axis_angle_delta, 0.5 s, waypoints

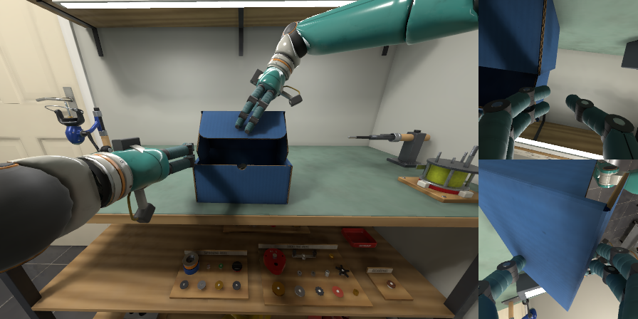R 584 -13 951, -25 51 -82, -95 1 30, 84, tips 0 -50 145, 12 55 147, -12 47 147. L 517 132 910, 98 -16 -11, 15 99 -7, 19, tips 0 18 146, 12 -18 146, -12 -18 146. Base. Head 0 20. Camera 196 0 1011, 94 0 -34, 0 -100 0

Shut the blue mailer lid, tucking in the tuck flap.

right position: 0.1 -0.1 -0.7; rotation: -0.07 -1.00 0.01 5.0; gripper: 7.6; thumb: 0.0 0.4 0.0; index: 0.0 -0.4 0.1; middle: 0.0 -0.3 0.0
left position: 0.1 3.0 0.0; rotation: 0.97 -0.03 -0.25 9.6; gripper: 3.4; thumb: 0.0 0.8 0.0; index: 0.0 -0.7 0.1; middle: 0.0 -0.7 0.1
base: 0.0 0.0 0.0
head: 0.6 -0.4
